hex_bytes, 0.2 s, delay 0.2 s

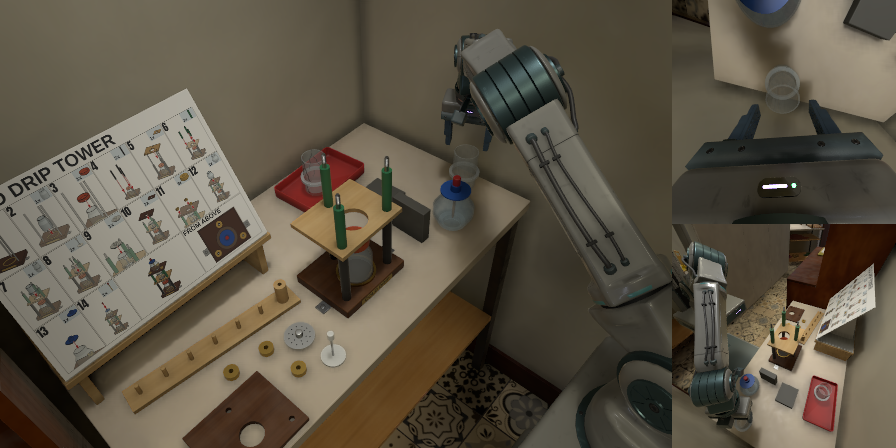R 237 715 955, 5 99 15, -93 -1 36, 70. Camera 844, -5 70 71, 100 7 0

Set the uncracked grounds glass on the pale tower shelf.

8127FF87F8008008005C4
